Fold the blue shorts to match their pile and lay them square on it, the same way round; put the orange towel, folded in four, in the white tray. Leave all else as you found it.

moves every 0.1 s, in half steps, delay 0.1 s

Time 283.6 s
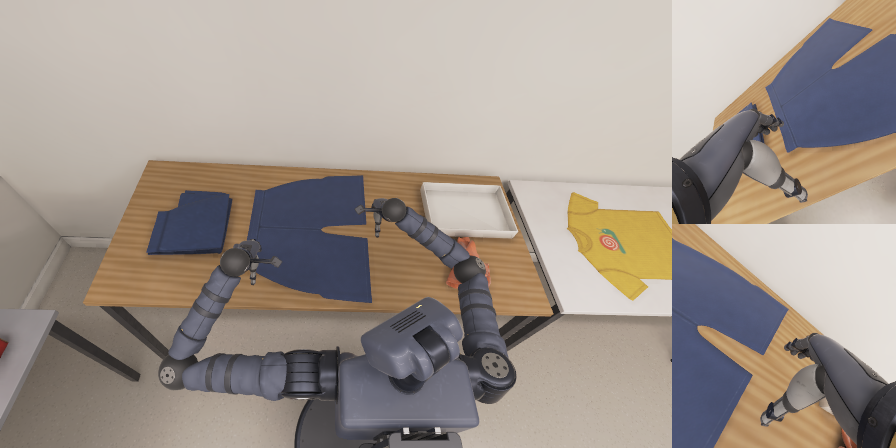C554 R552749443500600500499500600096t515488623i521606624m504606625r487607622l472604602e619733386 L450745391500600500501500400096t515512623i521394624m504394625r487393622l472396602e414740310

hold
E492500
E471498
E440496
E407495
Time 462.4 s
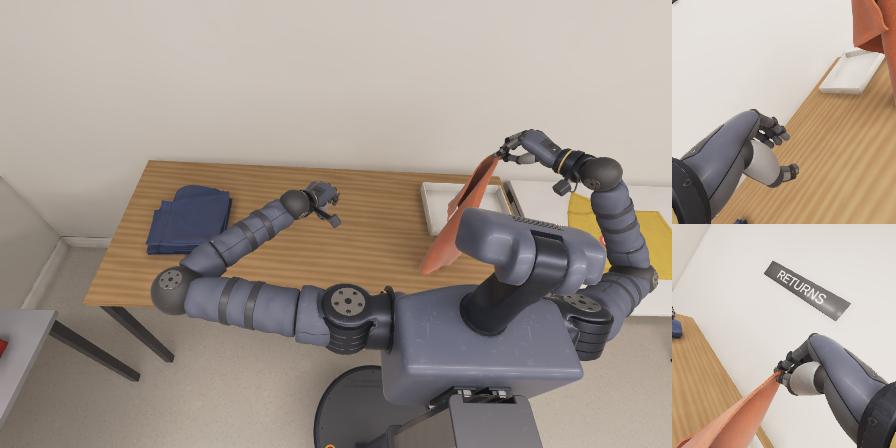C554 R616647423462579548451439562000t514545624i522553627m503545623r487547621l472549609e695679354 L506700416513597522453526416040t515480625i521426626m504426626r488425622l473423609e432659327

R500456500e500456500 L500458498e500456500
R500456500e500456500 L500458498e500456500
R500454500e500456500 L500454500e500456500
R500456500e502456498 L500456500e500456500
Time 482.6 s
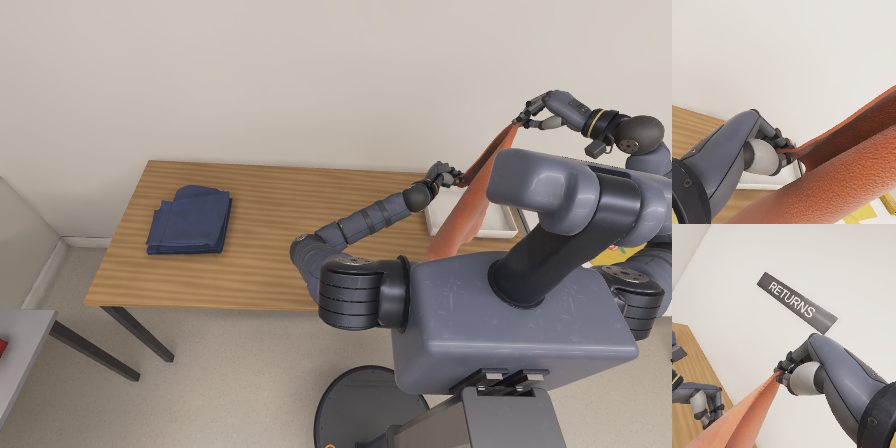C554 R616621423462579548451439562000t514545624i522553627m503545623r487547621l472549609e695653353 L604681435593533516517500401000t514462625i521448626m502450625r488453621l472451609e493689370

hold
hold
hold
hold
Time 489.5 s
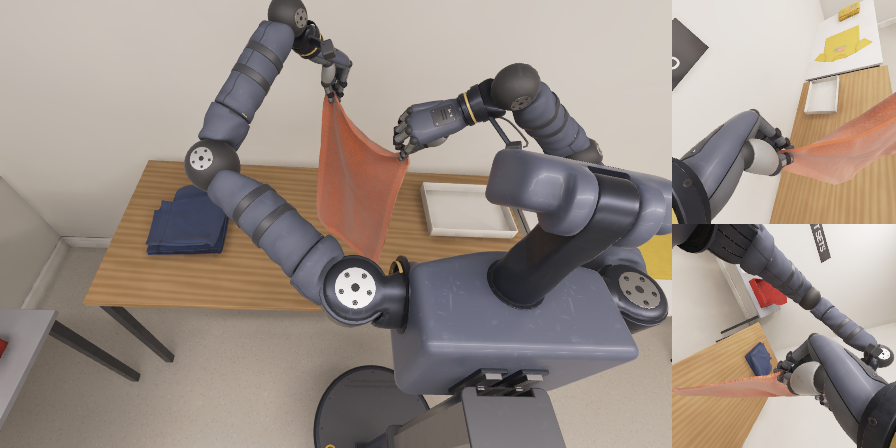C554 R542619388475590534407487466000t513547623i523553626m503546623r487547621l472549609e639623395 L506621438504600499420502440000t514462625i521448626m502451625r488453621l472451609e451613366

R490498494502496498500 L488486494501504504500
R493500495502498498500 L493492497501504504500
R498500498 L500496500500502502500
hold
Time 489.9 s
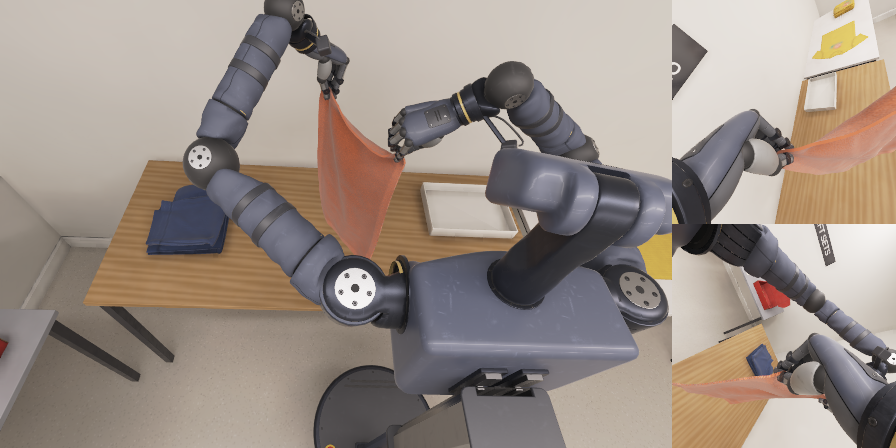C554 R539619387475590535408489463000t513547623i523553626m503546623r487547621l472549609e636621396 L503619437500600500419500442000t514462625i521448626m502451625r488453621l472451609e451611366

hold
hold
hold
hold
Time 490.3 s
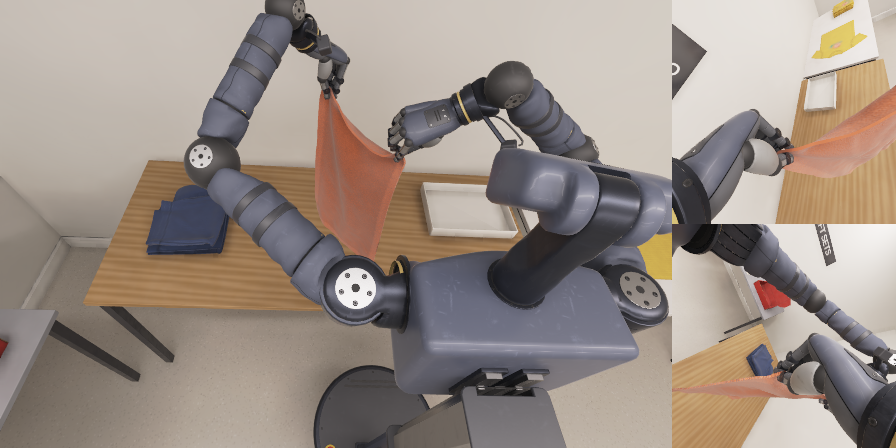C554 R539619387475590535408489463000t513547623i523553626m503546623r487547621l472549609e636621396 L504619437500600500419500442000t514462625i521448626m502451625r488453621l472451609e451611366

hold
hold
hold
hold
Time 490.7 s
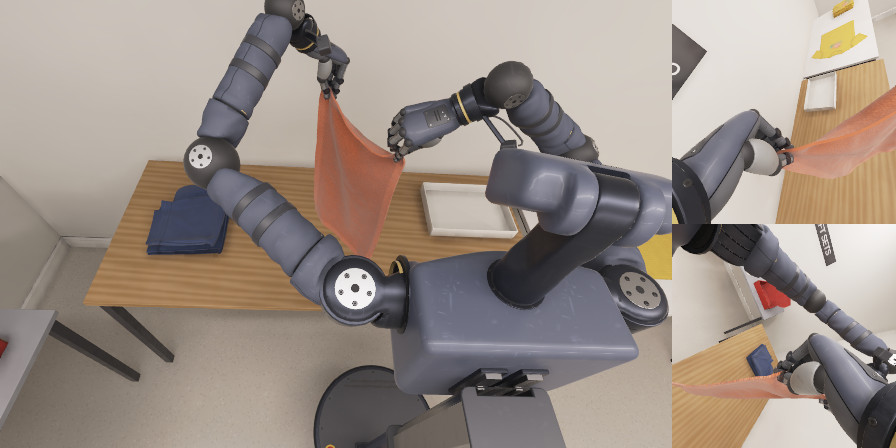C554 R539619387475590535408489463000t513547623i523553626m503546623r487547621l472549609e636621396 L503619437500600500419500442000t514462625i521448626m502451625r488453621l472451609e451611366

hold
hold
hold
hold
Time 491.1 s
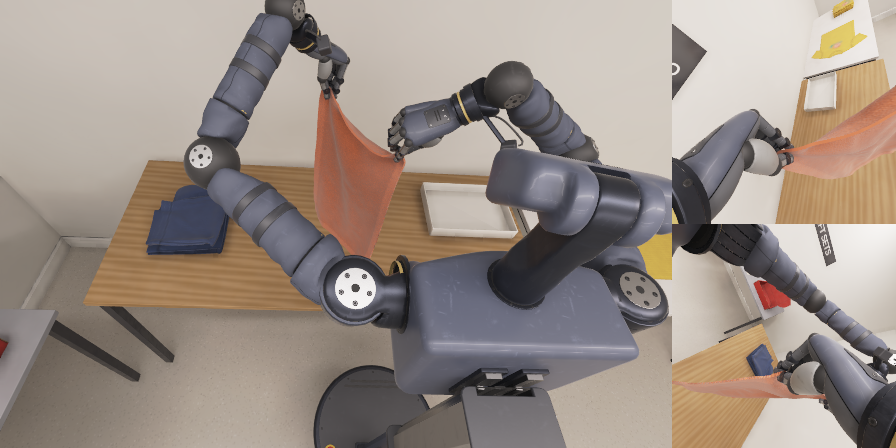C554 R539619387475590535408489463000t513547623i523553626m503546623r487547621l472549609e636621396 L504619437500600500419500442000t514462625i521448626m502451625r488453621l472451609e451611366

hold
hold
hold
hold
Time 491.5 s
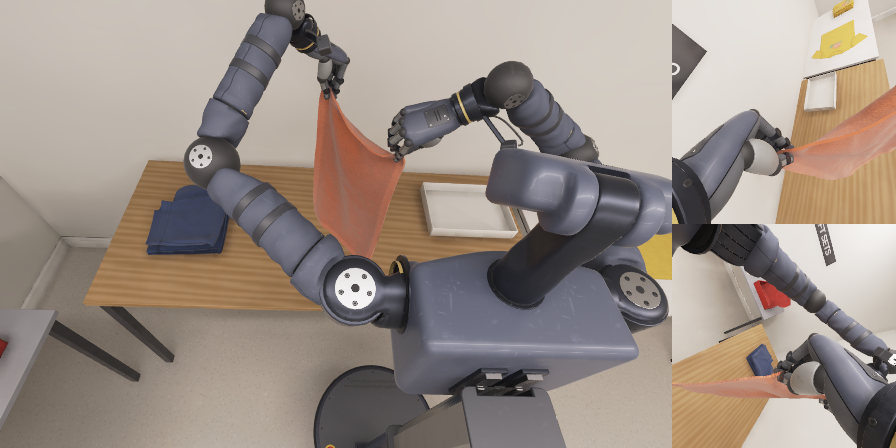C554 R539619387475590535408489463000t513547623i523553626m503546623r487547621l472549609e636621396 L503619437500600500419500442000t514462625i521448626m502451625r488453621l472451609e451611366

hold
hold
hold
hold
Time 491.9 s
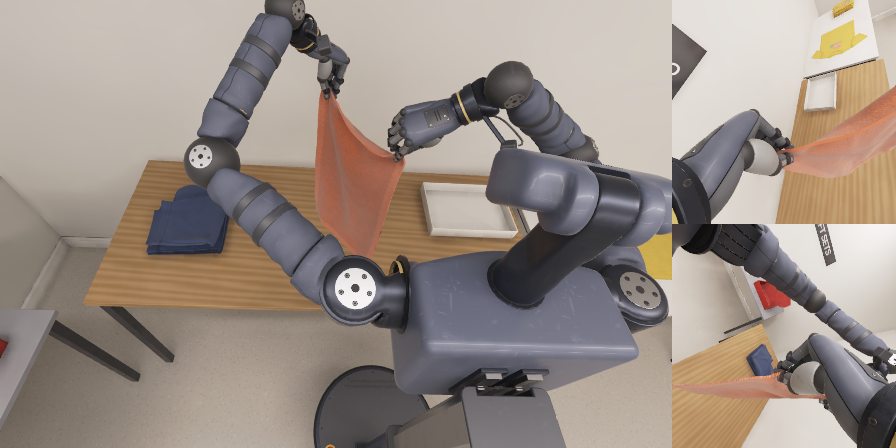C554 R539619387475590535408489463000t513547623i523553626m503546623r487547621l472549609e636621396 L503619437500600500419500442000t514462625i521448626m502451625r488453621l472451609e451611366

hold
hold
hold
hold
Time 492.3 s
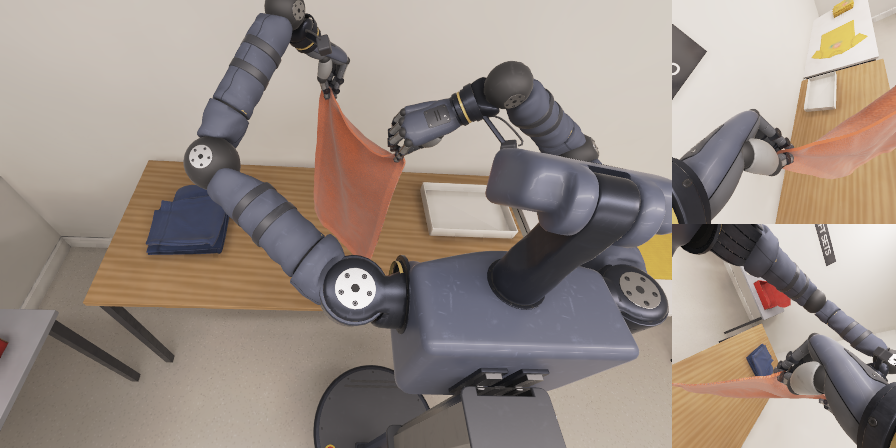C554 R539619387475590535408489463000t513547623i523553626m503546623r487547621l472549609e636621396 L503619437500600500419500442000t514462625i521448626m502451625r488453621l472451609e451611366

hold
hold
hold
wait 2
L500502498
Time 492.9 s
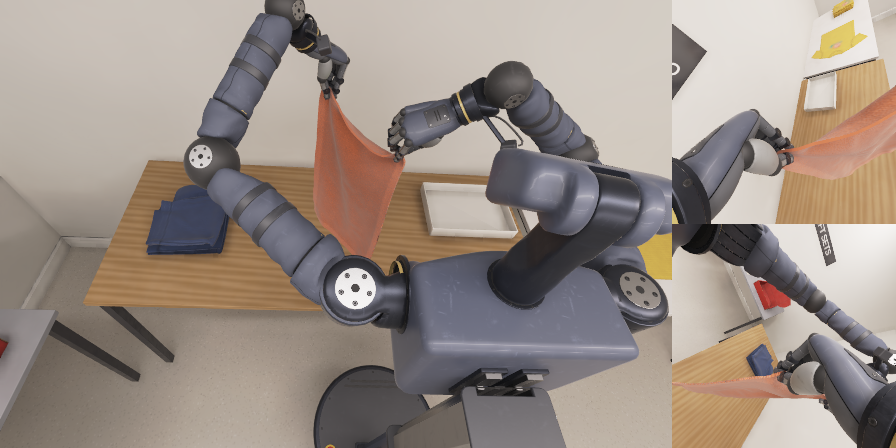C554 R539619387475590535408489463000t513547623i523553626m503546623r487547621l472549609e636621396 L503619437500600500419500442000t514462625i521448626m502451625r488453621l472451609e451611366

R502510500e498510500 L500510498e500510498
R500524500e498524500 L500522500e500522498
R500536500e500536500 L500534500e500534500
R500544500e500542500 L500544502e498542498
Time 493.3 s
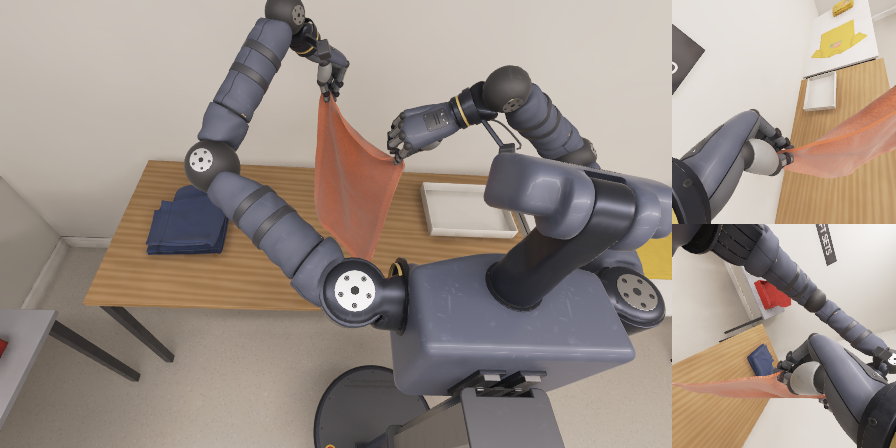C554 R539621387475590535408489463000t513547623i523553626m503546623r487547621l472549609e636624396 L503621437500600500419500442000t514462625i521448626m502451625r488453621l472451609e451614365

R500548500e502546500 L500550500e498544498
R500546500e502544500 L500546500e498544498
R502538500e500540500 L502538498e500540500
R502536498e500538500 L502536498e500538500
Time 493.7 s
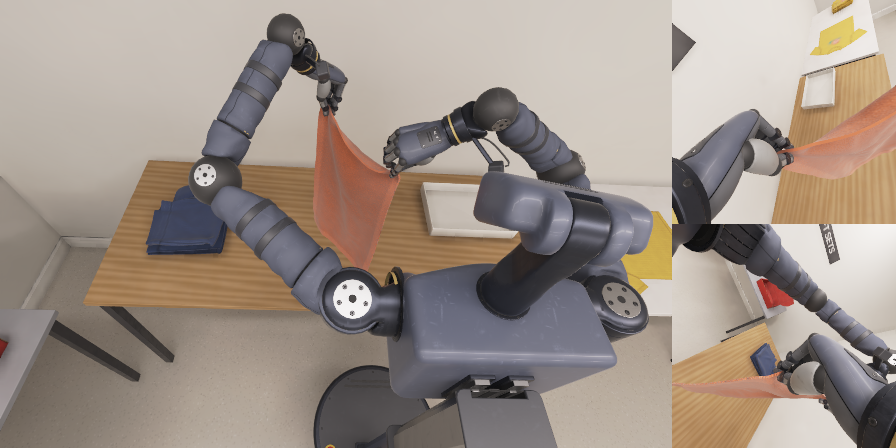C554 R539631387475590535408489463000t513547623i523553626m503546623r487547621l472549609e636634396 L503632437500600500419500442000t514462625i521448626m502451625r488453621l472451609e451623365

R500536498e500536500 L502536500e500538500
R500536500e500534500 L500536500e500536500
R500534500e500534500 L500534500e500534500
R500534500e500534500 L500534500e500534500
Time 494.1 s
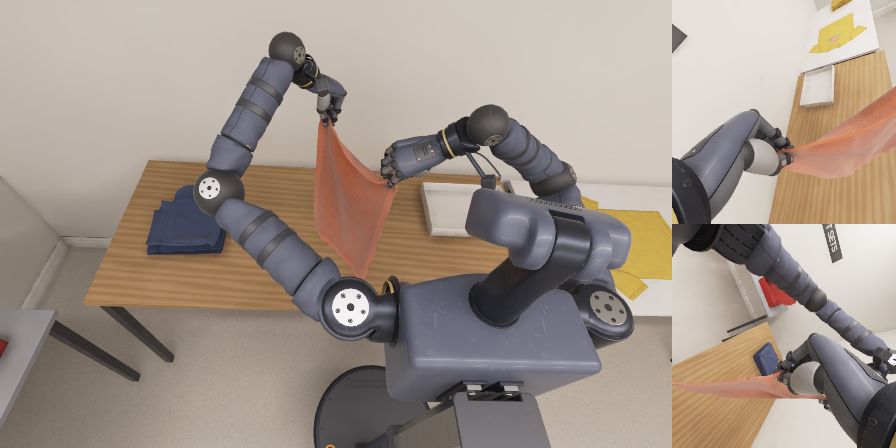C554 R539639387475590535408489463000t513547623i523553626m503546623r487547621l472549609e636642396 L504640437500600500419500442000t514462625i521448626m502451625r488453621l472451609e451631365

R502532500e500534500 L500534500e500534500
R502532500e500534500 L500532500e500534500
R502530500e500532500 L500530500e500532500
R500530498e498530500 L502528500e502530500
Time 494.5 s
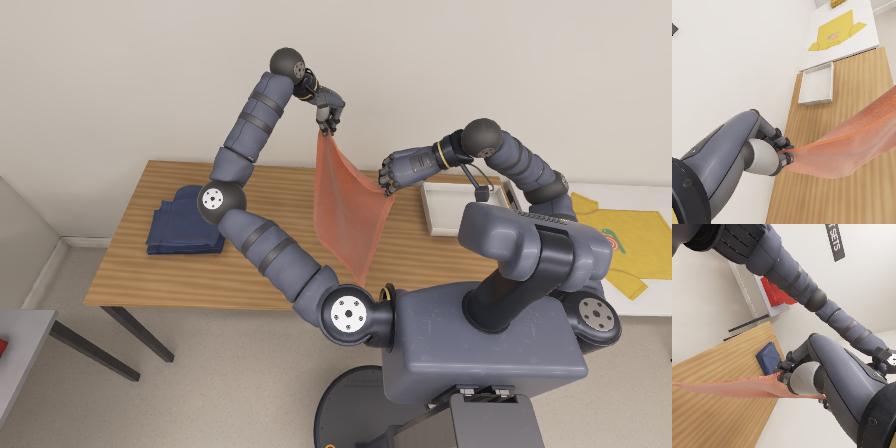C554 R539647387475590535408489463000t513547623i523553626m503546623r487547621l472549609e636649396 L503647437500600500419500442000t514462625i521448626m502451625r488453621l472451609e451639365

R500536498e500534500 L502534500e502534500
R500538500e500538500 L500538498e500540500
R500536500e500538500 L500536498e500540500
R500528500e496532499 L500528500e502534502
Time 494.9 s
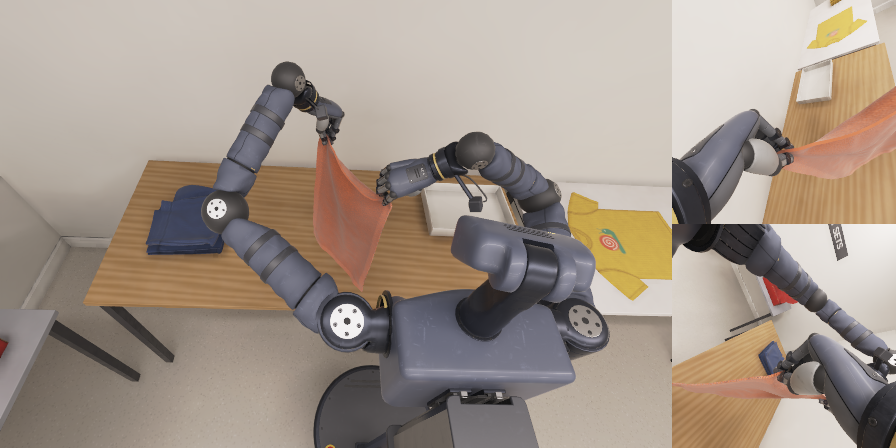C554 R539655387475590535408489463000t513547623i523553626m503546623r487547621l472549609e636657396 L503655437500600500419500442000t514462625i521448626m502451625r488453621l472451609e451646365

R500516500e496520499 L500516500e504522501
hold
R502500498
hold
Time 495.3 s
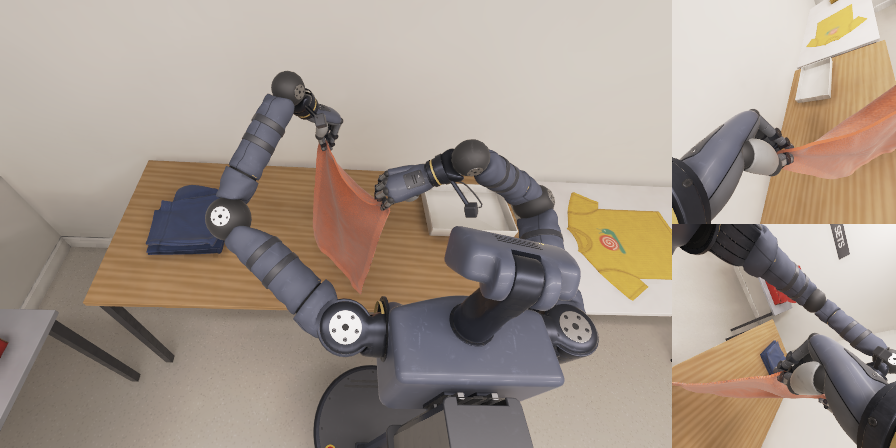C554 R539659387475590535408489463000t513547623i523553626m503546623r487547621l472549609e636661396 L503659437500600500419500442000t514462625i521448626m502451625r488453621l472451609e451651365

hold
hold
R507514503 L505514505
R513526503 L510526508
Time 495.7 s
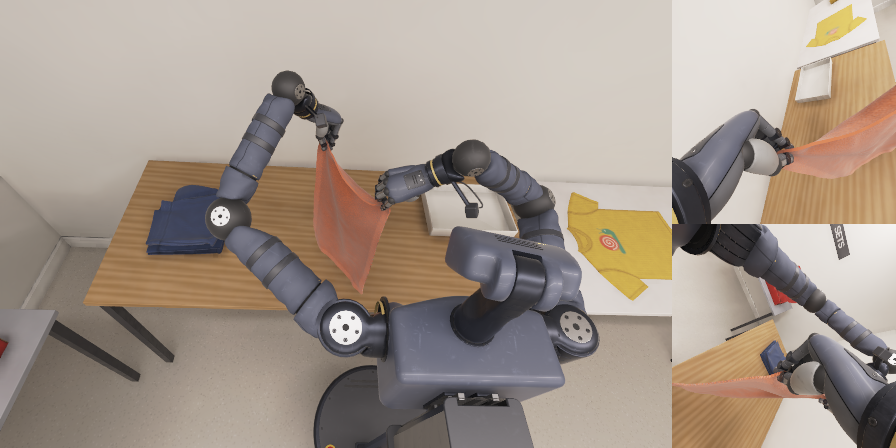C554 R539658387475590535408489463000t513547623i523553626m503546623r487547621l472549609e636661396 L503658437500600500419500442000t514462625i521448626m502451625r488453621l472451609e451651365

R516530507498500500500 L513530511
R518528508 L513528513
R518528508 L515528513
R519526510 L518524515500498500500
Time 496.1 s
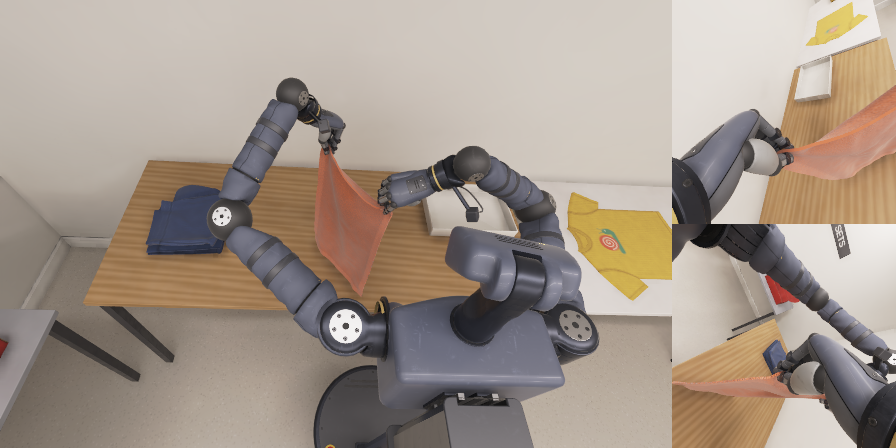C554 R542664388475591534408489463000t513547623i523553626m503546623r487547621l472549609e640666396 L506664439500600500419500442000t514462625i521448626m502451625r488453621l472451609e452653367

R521524512500498498500 L520524516
R523522513 L522522518
R526522517 L525522519
R529522520 L527522521
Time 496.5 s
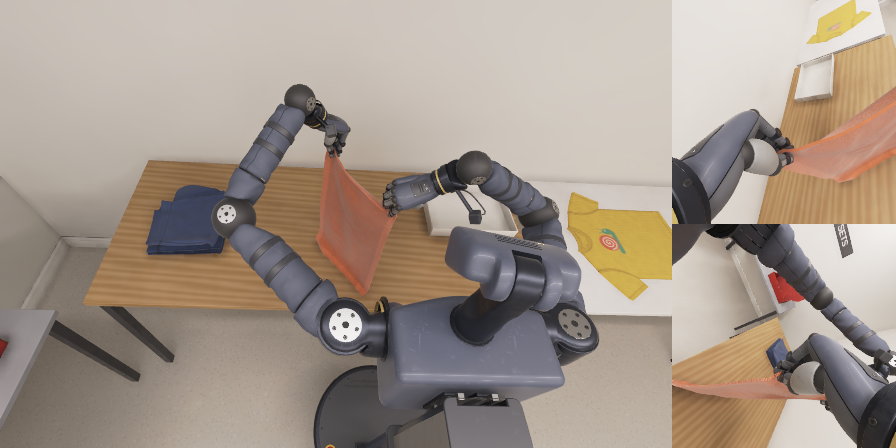C554 R547670391475591534408489462000t513547623i523553626m503546623r487547621l472549609e645672395 L510670443500600500419500441000t514462625i521448626m502451625r488453621l472451609e453655369

R531522520 L529522520
R531522522 L531522520
R531524522 L531526522
R531528522 L531528522
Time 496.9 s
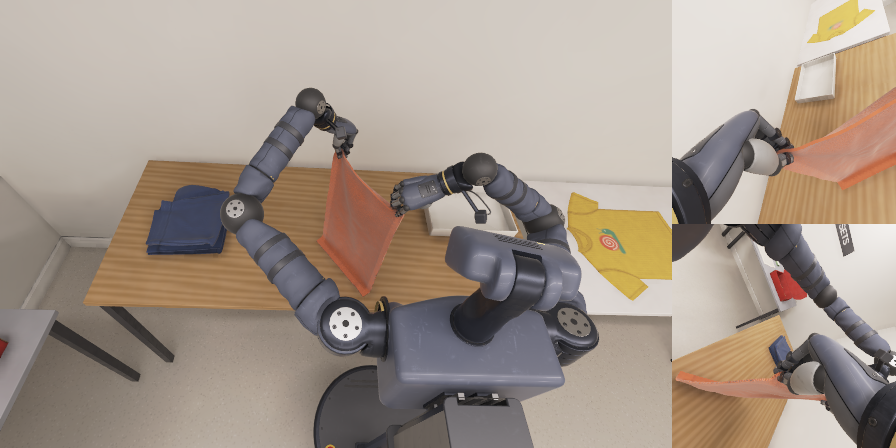C554 R553675396475591534408489462000t513547623i523553626m503546623r487547621l472549609e651677393 L516675447500600500419500441000t514462625i521448626m502451625r488453621l472451609e457656373

R531530522 L531528522e518502516
R531530522 L531530522
R533530521 L532530524
R533534521 L534534523
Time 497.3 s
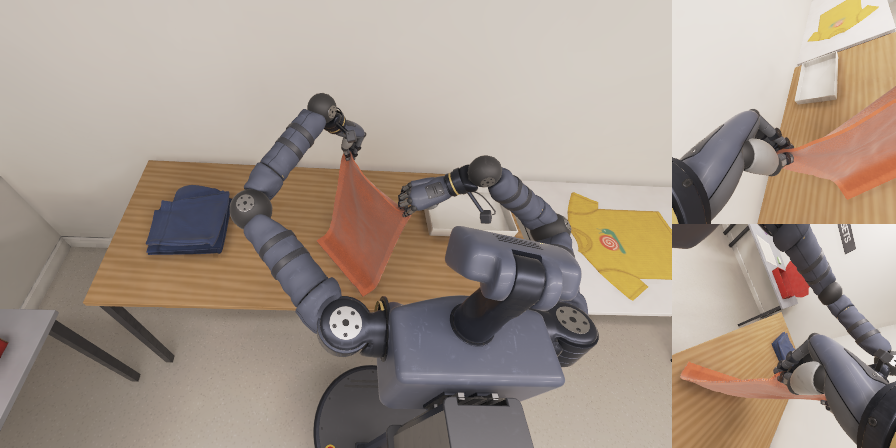C554 R560681400475591534408489462000t513547623i523553626m503546623r487547621l472549609e658683390 L523681452500600500419500441000t514462625i521448626m502451625r488453621l472451609e461657377

R534536523 L534534523
R534536523 L534536523
R534534523 L534536523
R534536523 L534536523
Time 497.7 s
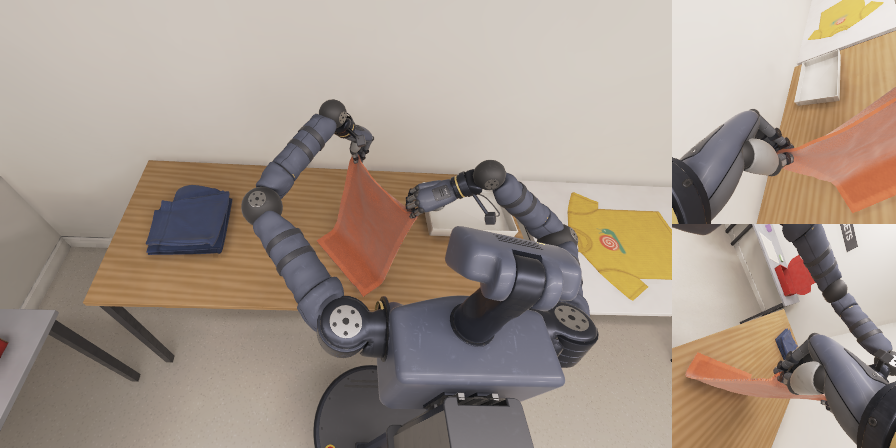C554 R567689405475591534408489462000t513547623i523553626m503546623r487547621l472549609e664689385 L530689458500600500419500441000t514462625i521448626m502451625r488453621l472451609e467660382

R534536523 L534536523
R534536523 L532536524
R534538523 L532538524
R532538524 L532536524
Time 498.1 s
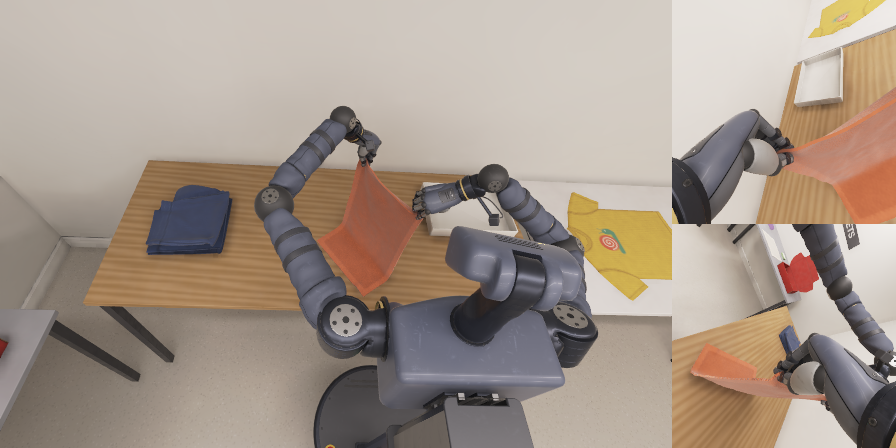C554 R575696411475591534408489462000t513547623i523553626m503546623r487547621l472549609e670694380 L537697463500600500419500441000t514462625i521448626m502451625r488453621l472451609e473664387

R532536524 L531536522e530506516
R531534522 L531536522e532506515
R531536520 L531534520e535516517
R529536520 L529534520e534520515
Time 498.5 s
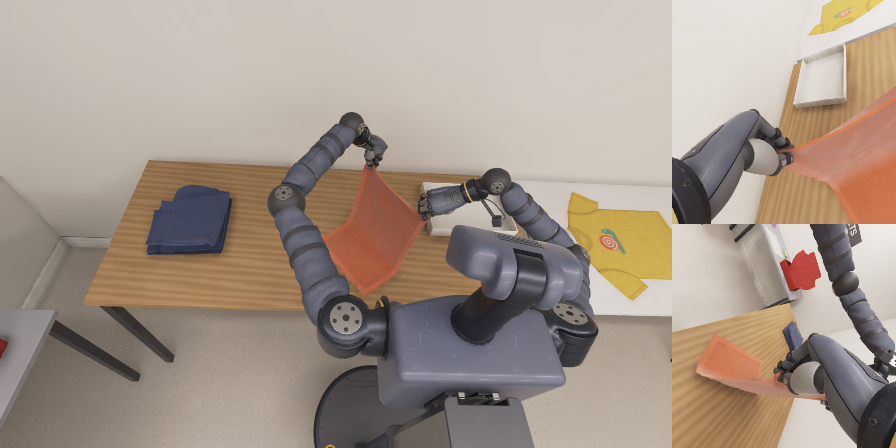C554 R582704416475591534408489462000t513547623i523553626m503546623r487547621l472549609e675697375 L544705468500600500419500441000t514462625i521448626m502451625r488453621l472451609e480666390

R527532521 L529532520e534516513
R527532519 L527534519e534516513
R526532517 L527534519e535514511
R527530519 L525528519
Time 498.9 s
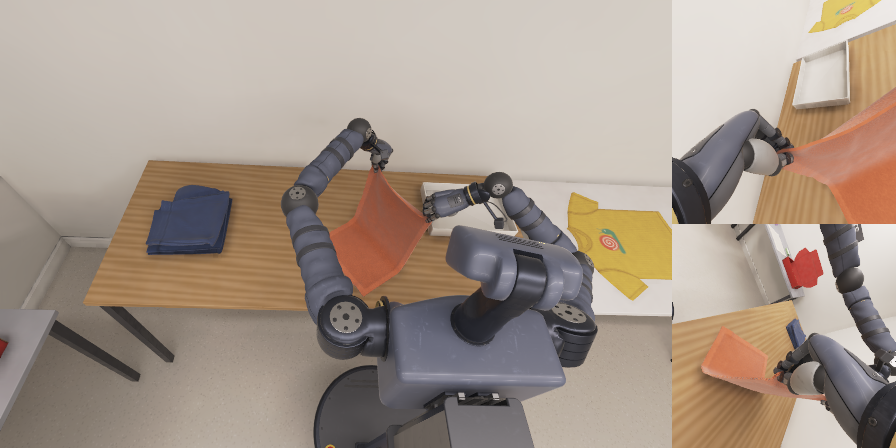C554 R587711420475591534408489462000t513547623i523553626m503546623r487547621l472549609e677700372 L550711472500600500419500441000t514462625i521448626m502451625r488453621l472451609e488670393

R524530517 L524528517
R524528515 L524528515
R521528514 L522528516
R522526516 L520526516
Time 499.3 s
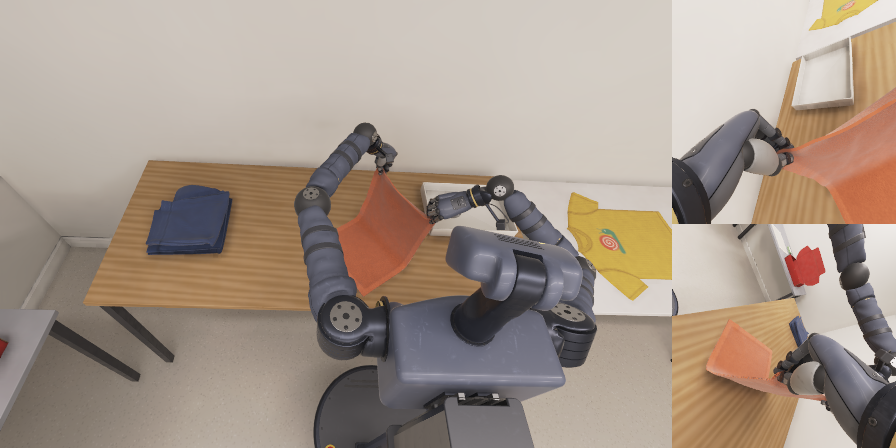C554 R593719424475591534408489462000t513547623i523553626m503546623r487547621l472549609e679703369 L556719476500600500419500441000t514462625i521448626m502451625r488453621l472451609e496673396

R520526514 L520526514
R520524514 L520526514
R519524512 L520524514
R519524512 L519522512
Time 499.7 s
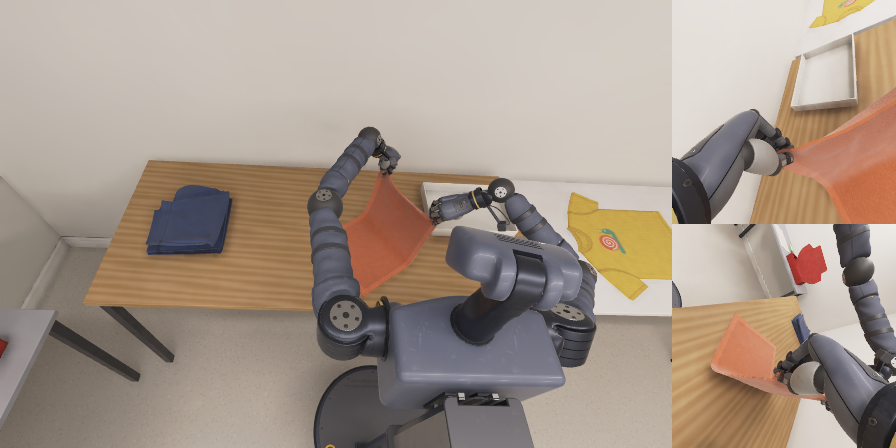C554 R598724427475591534408489462000t513547623i523553626m503546623r487547621l472549609e680704367 L560725480500600500419500441000t514462625i521448626m502451625r488453621l472451609e504676397

R517524513 L519522512
R517520513 L517522513
R510512506
L502504502
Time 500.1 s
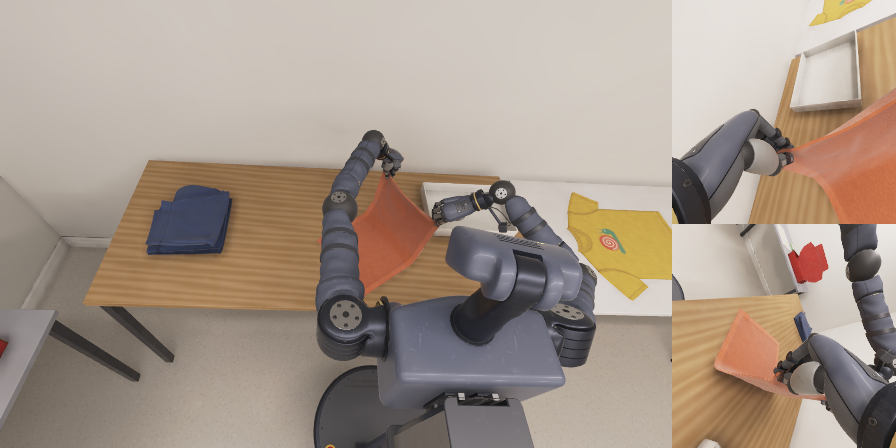C554 R602729430475591534408489462000t513547623i523553626m503546623r487547621l472549609e680706366 L564730482500600500419500441000t514462625i521448626m502451625r488453621l472451609e514678397

hold
R498500498
hold
hold
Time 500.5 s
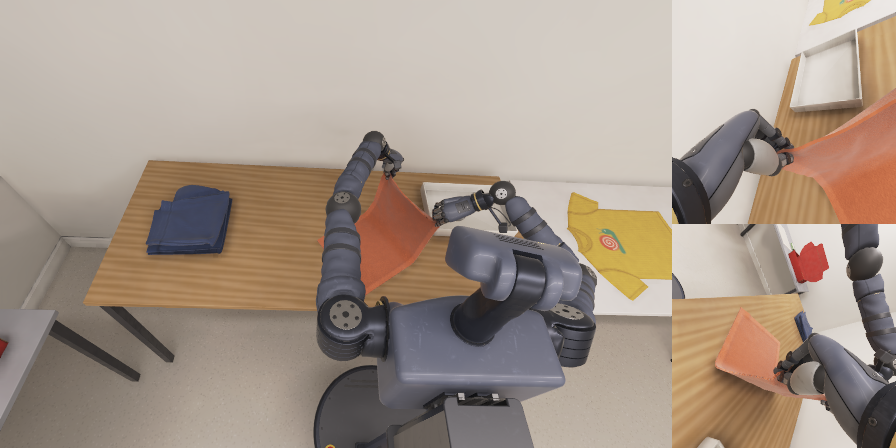C554 R602730430475591534408489462000t513547623i523553626m503546623r487547621l472549609e680706366 L565730483500600500419500441000t514462625i521448626m502451625r488453621l472451609e515678397

hold
hold
hold
hold
